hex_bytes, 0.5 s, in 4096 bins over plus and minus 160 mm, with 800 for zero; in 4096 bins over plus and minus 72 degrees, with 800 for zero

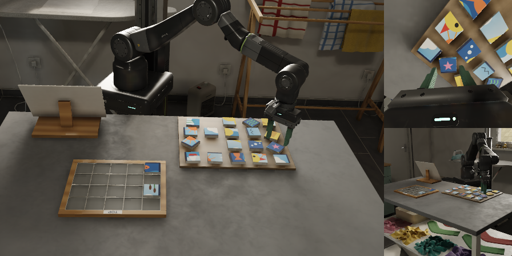R 343 807 1193, 0 100 0, -80 0 60, 55. Base. Camera 862, 4 55 84, 100 -6 0

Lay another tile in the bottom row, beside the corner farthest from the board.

7FE80094B7FB8008009AF800800800
